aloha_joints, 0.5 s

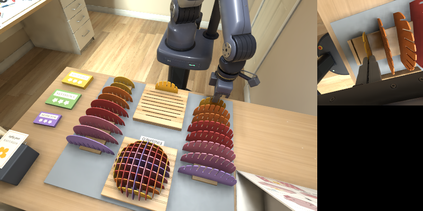R joints -29 35 97 0 48 -61, 421 201 942, -1 0 -100, 100 0 -1, 1. Torso joints 542. Base. Camera 879 85 1441, -59 -14 -80, -25 97 2
[-0.508, 0.609, 1.695, 0.001, 0.844, -1.068, 0.01, 0.542, 0.000, 0.000, 0.000]

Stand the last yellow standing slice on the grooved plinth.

[-0.373, 0.459, 1.627, 0.028, 1.051, -1.215, 0.00, 0.542, 0.000, 0.000, 0.000]
